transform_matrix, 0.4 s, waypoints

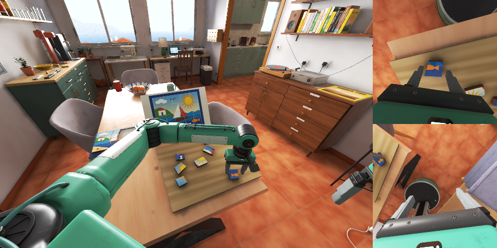R 425 -287 252, 0 0 -100, 0 -100 0, 110. L 565 -10 49, 0 0 -100, -36 93 0, 59. Base. Camera 135 35 578, 74 34 -58, 41 -91 0
right matrix: 1.000 0.000 -0.002 0.425 0.000 -1.000 0.000 -0.287 -0.002 0.000 -1.000 0.252; gripper: 0.110
left matrix: -0.931 -0.365 -0.001 0.565 -0.365 0.931 -0.003 -0.010 0.002 -0.002 -1.000 0.049; gripper: 0.059
base: 0.000 0.000 0.000

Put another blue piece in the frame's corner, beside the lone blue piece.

right matrix: 1.000 0.000 -0.001 0.425 0.000 -1.000 -0.001 -0.287 -0.001 0.001 -1.000 0.252
left matrix: -0.931 -0.365 -0.001 0.564 -0.365 0.931 -0.003 -0.011 0.002 -0.002 -1.000 0.030
